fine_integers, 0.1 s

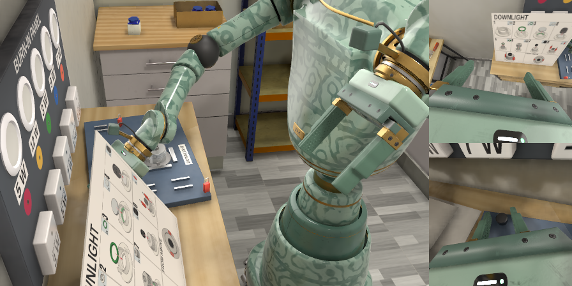R 676 19 45, 78 30 -55, 37 -93 1, 42. L 389 454 402, 67 7 -74, -17 -95 -25, 110. Base. Camera 658 810 722, -26 -77 -58, -95 30 3
67622,1929,4535,-25787,-4969,-13945,4181,38928,45394,40166,-27533,3714,-10409,11000,0,0,0

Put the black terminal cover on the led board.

67576,1895,3778,-25796,-4959,-13944,4181,38917,45378,40167,-27527,3716,-10413,11000,-2,-13,-1
